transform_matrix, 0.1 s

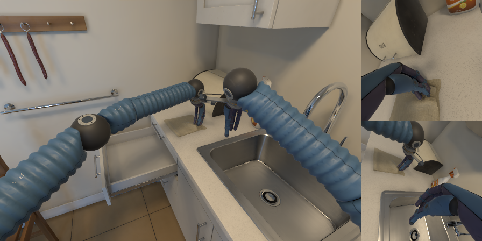R 816 -138 1088, 0 0 -100, 100 0 0, 29, tips 15 20 144, 23 63 142, 6 64 142, -10 65 137. L 1058 36 938, -18 0 -98, -98 1 18, 0, tips 14 -39 143, 23 -47 142, 6 -48 141, -10 -43 137. Camera 241 -167 1457, 80 31 -51, 36 -93 0
right matrix: 0.000 1.000 -0.003 0.816 1.000 0.000 0.000 -0.138 0.000 -0.003 -1.000 1.088; gripper: 0.029; thumb: 0.015 0.020 0.144; index: 0.023 0.063 0.142; middle: 0.006 0.064 0.142; ring: -0.010 0.065 0.137
left matrix: -0.005 -0.983 -0.182 1.058 -1.000 0.005 0.001 0.036 0.000 0.182 -0.983 0.938; gripper: 0.000; thumb: 0.014 -0.039 0.143; index: 0.023 -0.047 0.142; middle: 0.006 -0.048 0.141; ring: -0.010 -0.043 0.137

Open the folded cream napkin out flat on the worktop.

right matrix: 0.000 1.000 -0.003 0.815 1.000 0.000 -0.001 -0.138 -0.001 -0.003 -1.000 1.089; thumb: 0.015 0.019 0.144; index: 0.023 0.064 0.142
left matrix: -0.006 -0.983 -0.181 1.057 -1.000 0.006 0.001 0.043 0.000 0.181 -0.983 0.957; thumb: 0.016 -0.047 0.142; index: 0.022 -0.042 0.140; middle: 0.006 -0.044 0.140; ring: -0.010 -0.042 0.137
